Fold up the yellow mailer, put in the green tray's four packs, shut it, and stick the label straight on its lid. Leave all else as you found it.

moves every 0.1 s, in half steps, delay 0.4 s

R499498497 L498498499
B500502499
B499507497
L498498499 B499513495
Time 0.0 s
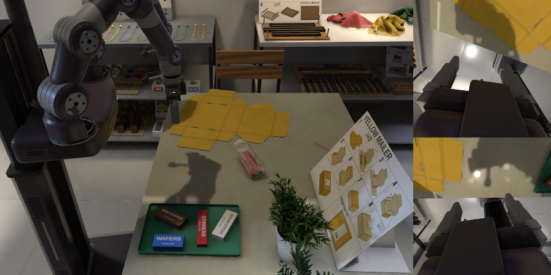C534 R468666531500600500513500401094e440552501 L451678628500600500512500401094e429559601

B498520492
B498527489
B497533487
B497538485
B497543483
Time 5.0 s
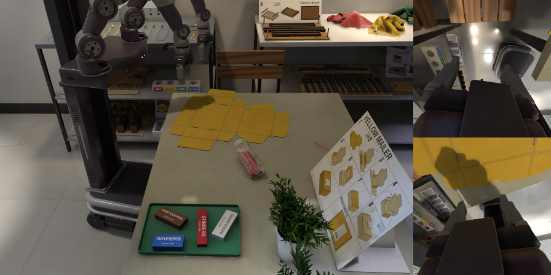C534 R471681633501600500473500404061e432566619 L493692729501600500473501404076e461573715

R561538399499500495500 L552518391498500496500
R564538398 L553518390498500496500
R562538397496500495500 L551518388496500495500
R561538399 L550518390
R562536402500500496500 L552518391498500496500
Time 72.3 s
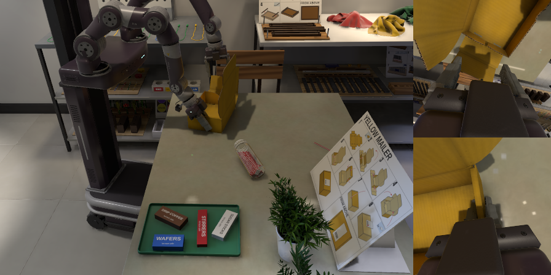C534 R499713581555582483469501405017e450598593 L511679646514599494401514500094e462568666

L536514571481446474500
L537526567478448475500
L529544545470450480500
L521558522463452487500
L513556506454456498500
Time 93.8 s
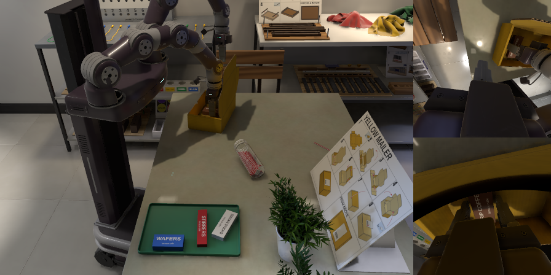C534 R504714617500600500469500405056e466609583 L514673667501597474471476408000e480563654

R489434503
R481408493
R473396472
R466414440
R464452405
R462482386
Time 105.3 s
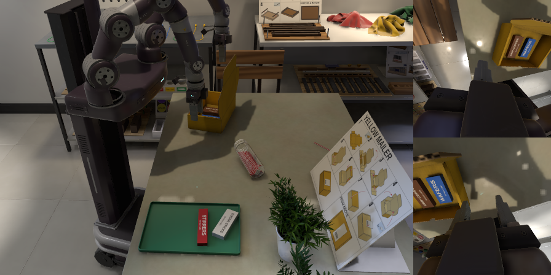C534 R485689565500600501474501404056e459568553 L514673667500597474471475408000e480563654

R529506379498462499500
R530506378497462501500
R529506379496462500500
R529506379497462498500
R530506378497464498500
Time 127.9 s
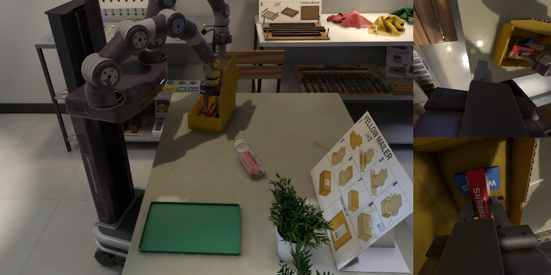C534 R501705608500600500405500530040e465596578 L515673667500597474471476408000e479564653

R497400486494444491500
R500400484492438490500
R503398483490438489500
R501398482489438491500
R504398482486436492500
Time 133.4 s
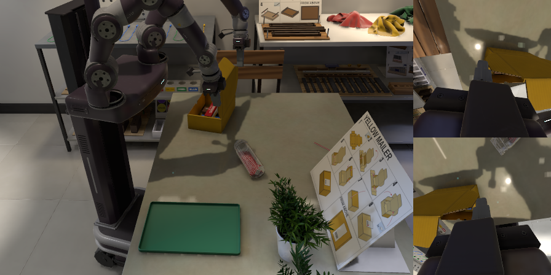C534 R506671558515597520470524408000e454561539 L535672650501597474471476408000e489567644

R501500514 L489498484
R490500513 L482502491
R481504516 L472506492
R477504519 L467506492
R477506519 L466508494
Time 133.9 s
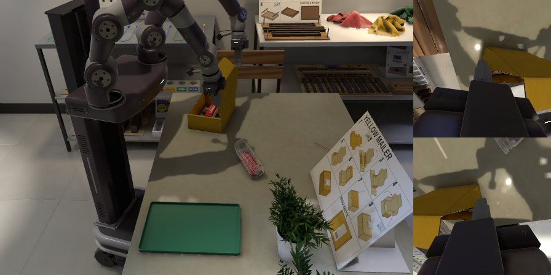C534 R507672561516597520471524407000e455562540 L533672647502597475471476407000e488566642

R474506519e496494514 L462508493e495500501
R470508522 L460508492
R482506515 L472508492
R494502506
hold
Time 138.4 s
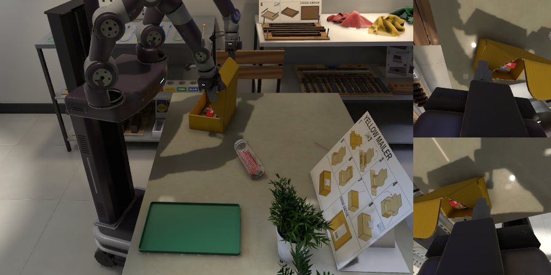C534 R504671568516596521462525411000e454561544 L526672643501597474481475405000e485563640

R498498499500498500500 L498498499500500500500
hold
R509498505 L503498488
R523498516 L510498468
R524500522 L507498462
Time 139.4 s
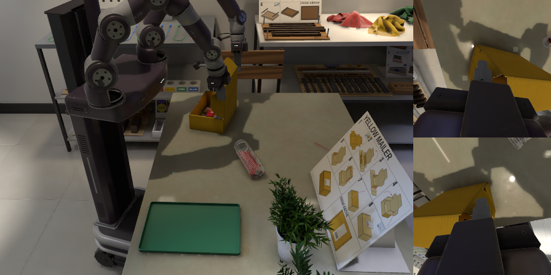C534 R512671571515597520462525411000e459564546 L531672636501597475482475405000e487563637

R494504517 L485504486
R494506517 L485506486
R490508517 L480508490
R481512519 L473512495
R474516519 L464516497
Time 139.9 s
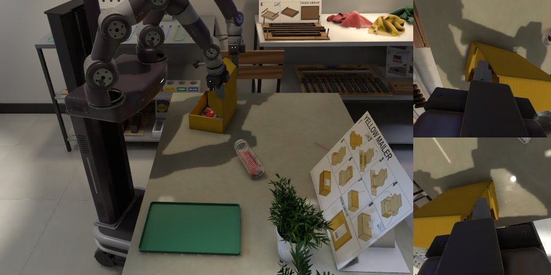C534 R511672575516597520462525411000e458564548 L528673633502597475482476405000e485562635

R469520521 L462520498
R467522520 L459522498
R467524520 L459524498
R476522516 L468520495
R490512513 L483512490
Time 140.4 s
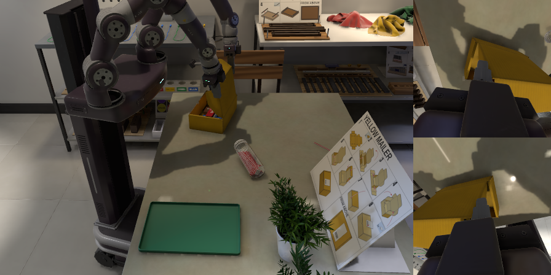C534 R506673578517597519462525411000e456563550 L523674634504597476482477404000e483561635

hold
hold
hold
R488512509 L479514492
R476522513 L466522498
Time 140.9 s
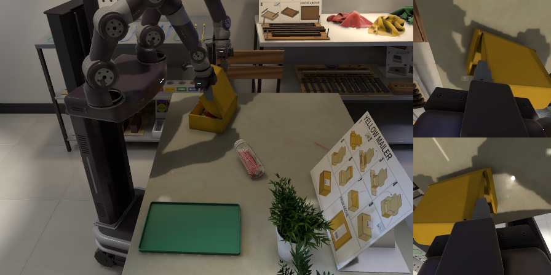C534 R499676580517597520462525411000e454563552 L516677636504597475481476405000e481561637

R473526514 L463526499
R476526513 L467528496
R478528513 L470530496
R479528511 L473530495
R484528511 L477530495
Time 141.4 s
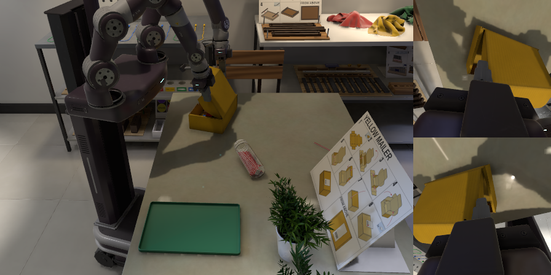C534 R496679581517597520462525411000e454564553 L513679637503597475482476405000e481562638

R485530510 L478532494
R488532509 L480534495
R490532508 L483534494e516526512
R494532506502500501500 L485534493e521524512
R497530505e504520505 L488532493e515526509
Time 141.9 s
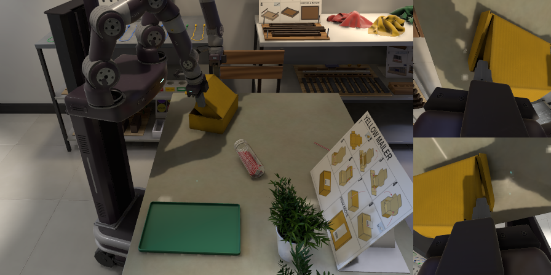C534 R490686583517597520461525411000e453569556 L507687639502597475481475405000e482566642

R500518504 L492520493
R501506503500500500500
hold
R501500503
R499500497 L495500497
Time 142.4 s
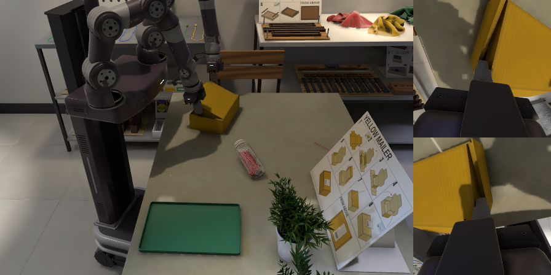C534 R487695584516597520462525411000e452577557 L504696639502597475481475405000e486573645

R490496466 L502498515
R489492433501498498500 L509490538
R526490429503494495500 L513474552
R569490444504492493500 L511454551
R581494463504490493500 L506436536
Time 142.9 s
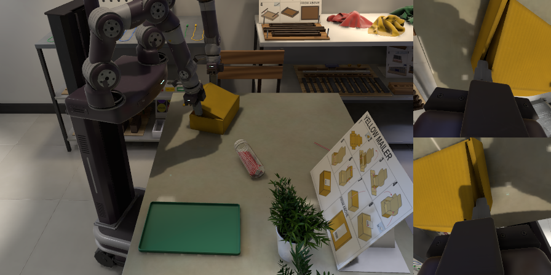C534 R487696584516597520462525411000e453577557 L504697639501597475481475405000e486573646

R574494479504488493500 L499422518500502500500
R542494488 L493416503503514495500
R511496493 L490414497505530491500
L489414491507546485500
L486424480509558482540
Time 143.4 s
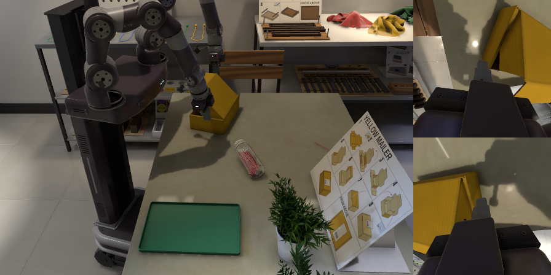C534 R498694569518595525469530410000e454579545 L507687651502597474482475405000e482568650

L480448455511564481540
R498500499501500498500 L474474431511566481540
L472494420511566481530
R498498499 L473504418513566482500
L472508420514566485500
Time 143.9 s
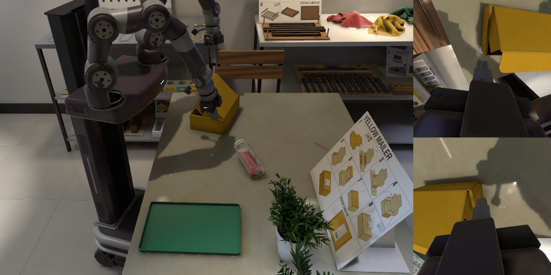C534 R504693568519595526472531409000e456580543 L505665650505598479450484415015e466553639

L472508420513566487500
L472508422513566487500
L475506429516566486500e481494477
Re494504499 L480504441516566489500
L484504453515560490500
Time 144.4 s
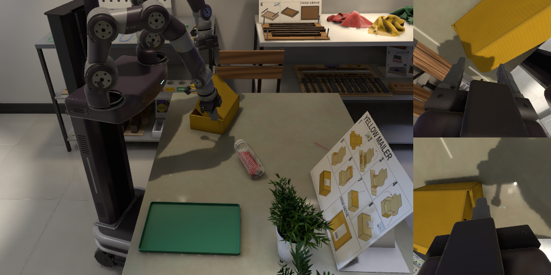C534 R504693568520594526472531409000e456580543 L498663629511599488408505462070e454548625

L491502473509536494500
L496498488501514498500
hold
L498498499498500499500
L498498499
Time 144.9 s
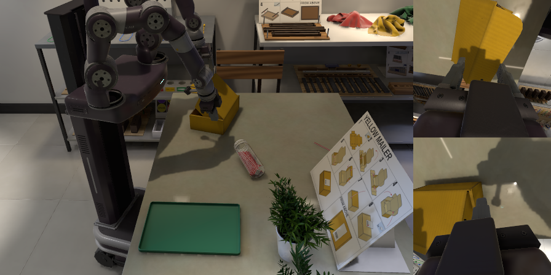C534 R504693568520594526472531409000e455581543 L492665612516599495404517524070e450547618

hold
hold
hold
R506508520500504500500 L501502505508502498500
R513516536500508500500 L505502510514504497500
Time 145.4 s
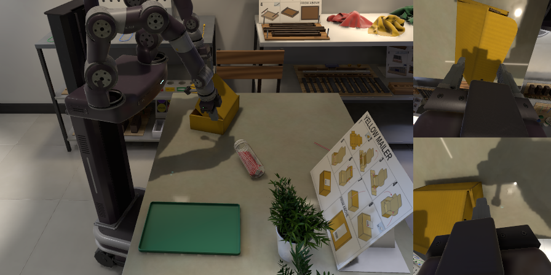C534 R504693568520594526472531409000e455581543 L492665611517598495406518529070e449547618

R512518531500506500500 L508504510515506495500
R506516518 L511504509515506495500e499510497
R500514507 L510512503509502496500
R499514502 L509522496
R498514499 L507528497501500498500e526520492
R498514499 L503530499
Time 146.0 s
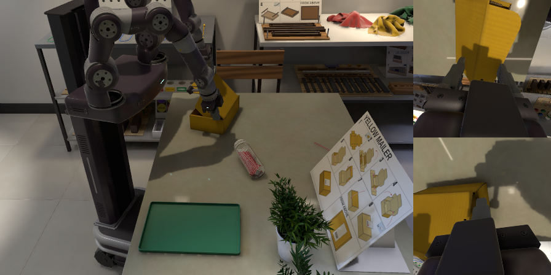C534 R506696573520595525469531410000e458583547 L493666612519598502407517534070e450547617

L498534499
R498514499 L497536501
L503540499
L509540496
L515538495
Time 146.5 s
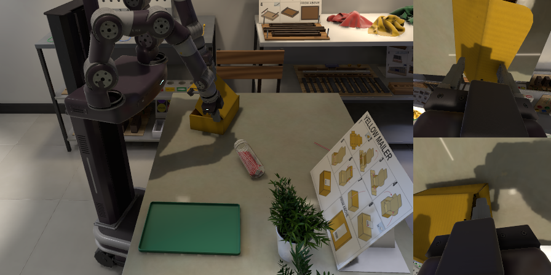C534 R506699575521594526469532411000e459586547 L495673612521598505408517535070e456553616

L519534493e530530493
L521528492
L521524492
L515522495
L507520497
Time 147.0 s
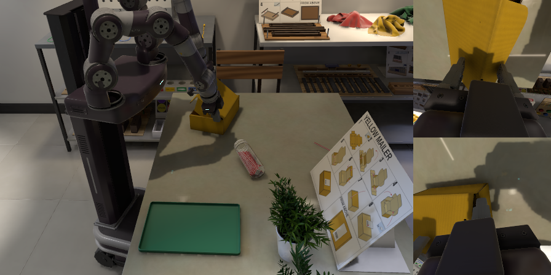C534 R506699575521594527469532411000e459586547 L496684612520598506408517535070e460563615

L500518500
L497516501
L496518502
L495518501
L496516502
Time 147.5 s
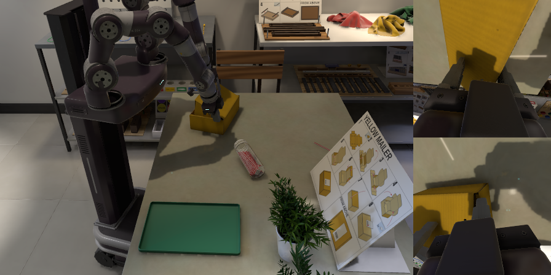C534 R506699575521594527469532411000e459586547 L499691611520598506408517535071e465569613

L496514502502500501523
L489510507
L487504511
L484508507500500500500
L488516504
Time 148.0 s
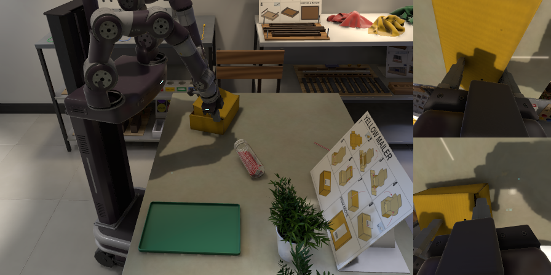C534 R506699575521594527469532411000e459587547 L498695611521598505408518535072e463573614

L492520502
L495520501
L495518501
L497516501e519512495
L497516501
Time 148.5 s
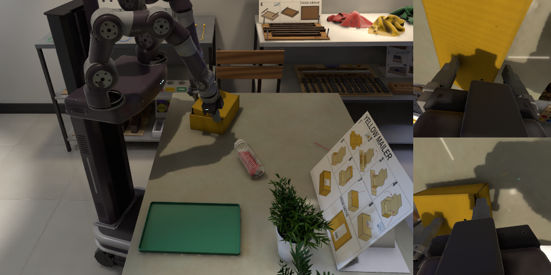C534 R506699575521594527469532411000e459586547 L495697613522597505408519535094e463574614

L497514501
L497510501
hold
hold
R494492494 L497478501
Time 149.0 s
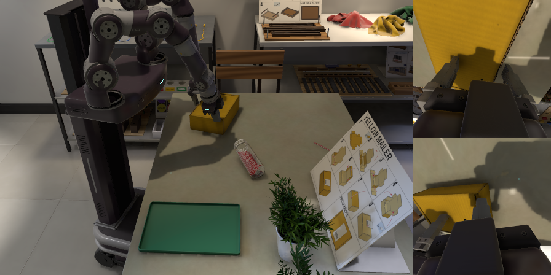C534 R506699575521594527469532411000e459586547 L495701613522597505408519535094e465578614

R487468490496500500500 L497448501
R487444483491490492500 L501430494
R486434473484478483500 L506428487
R490444454476472481500 L519436476
R496460441473472483500 L529450468
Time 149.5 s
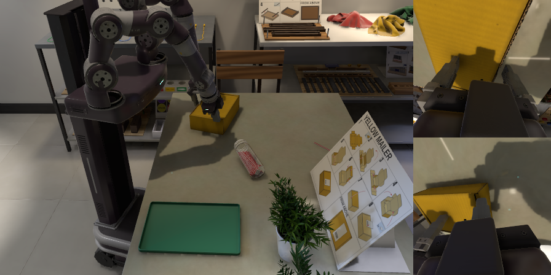C534 R506698574520594526468532411000e458585547 L495700613522597505408519535094e464576614

R502480459483482490500 L521472477
Le502494497
hold
L495498501500500500500
hold
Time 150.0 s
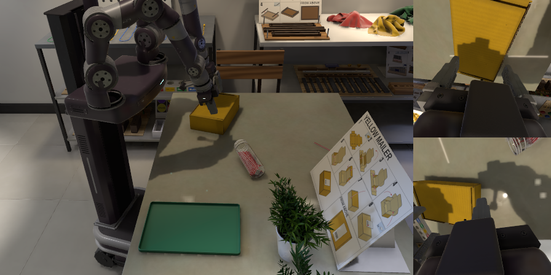C534 R504684565529594516490519402000e452570545 L499682608521598505408518535094e469558610

hold
hold
hold
hold
R499498495497498498530 L500496496501500503460e497500501
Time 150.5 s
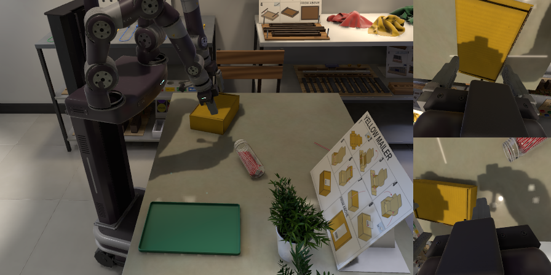C534 R504683563530594514493517402000e452569544 L499681607521598505408517535094e469558610

R503496464489486487500 L517488475498500508460e518492490
R506494436483474473500 L536480456495500511460e545484476
R508496430483474471500 L541480452497500512460e540490477
R506498436483478471500e465520481 L535484458496500514464e516504489
R505498438483480471500e452528471 L531484460495500516500e517506492
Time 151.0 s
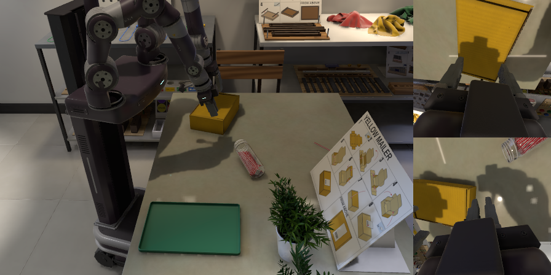C534 R504683561531594513495515401029e452569544 L500680606519598505408516535061e469558610

R507496434478476468500 L534484460494498517500
R508496421469476462500e505506477 L530486462493498515500e517506492
R510498415463478461500e532500478 L519492476495500509500e515508495
R510498415459480463500e536512475
R508496418454484465500e544520473 Le504496500
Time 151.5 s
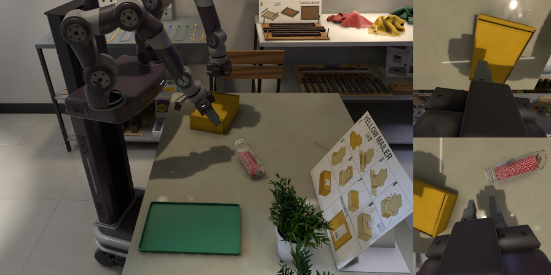C534 R507682544554584508520496402030e438575535 L512675595506600503406505534000e477556605

R508496418448486466500e541534471 L496498502500500500500
R509496416444490468500e533546469 L497498501
R508496418442492472500e531552468 Le496504500
R509494419440496475500e530556467 Le501500498
R509496419437500476500e534560467 Le504500498
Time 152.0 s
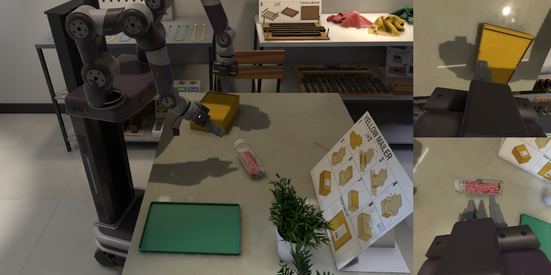C534 R509682522579561495531453417030e444579528 L516674591500600500406500534000e481557604

R506496424435504479500e530566469 Le504500498
R506496433438506483500e527566472 L497498501e504500498
R504498444445502490500e521554469 Le504498498
R502498459455500496500
R500498477473500498500
